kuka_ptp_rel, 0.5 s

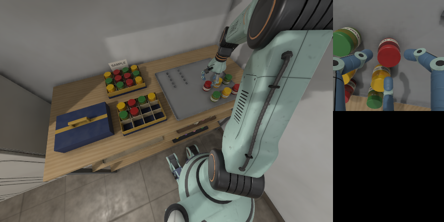R joints 33 22 98 8 52 -22, 400 -268 912, -1 1 -100, 96 -27 -1, 58, tips 0 -37 147, 32 18 147, -32 18 146. Torso joints 203. Base. Camera 37 185 1433, 44 -19 -88, -39 -92 0

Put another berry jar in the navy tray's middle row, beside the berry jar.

PTP_REL {A1 -0.50, A2 2.02, A3 1.17, A4 -0.30, A5 -3.27, A6 0.35}
GRIP(47.1)
SET_thumb({thumb_x 0.0, thumb_y 6.3, thumb_z 0.1})
SET_index({index_x -5.6, index_y -3.1, index_z 0.1})
SET_middle({middle_x 4.3, middle_y -1.9, middle_z 1.1})
